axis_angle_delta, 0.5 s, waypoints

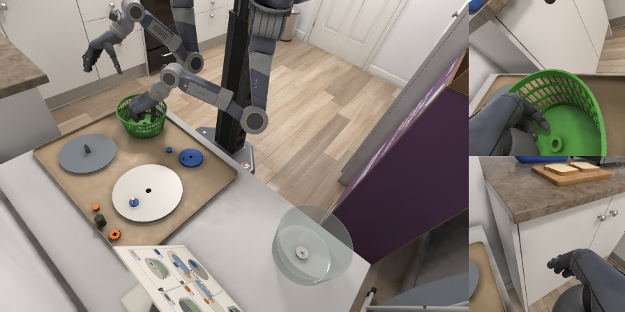R 448 -199 159, 33 39 -86, 67 -74 -7, 96, tips 15 -12 123, 21 106 124, 4 106 125, -13 107 122, -28 104 102. L 422 -10 38, -1 0 -100, -77 63 0, 25, tips 15 -19 125, 15 -74 126, 6 -44 74, -10 -40 66, -21 -39 60. Base. Camera 786 674 726, -55 -37 -75, -68 72 14

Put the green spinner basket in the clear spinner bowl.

right position: 0.0 0.0 0.0
left position: 0.0 0.0 -1.6; rotation: -0.22 -0.93 0.31 0.1; gripper: 2.5; thumb: 0.0 0.1 0.0; index: -0.1 0.0 0.0; middle: 0.0 0.1 0.0; ring: 0.0 0.0 0.0; little: 0.1 0.0 0.0
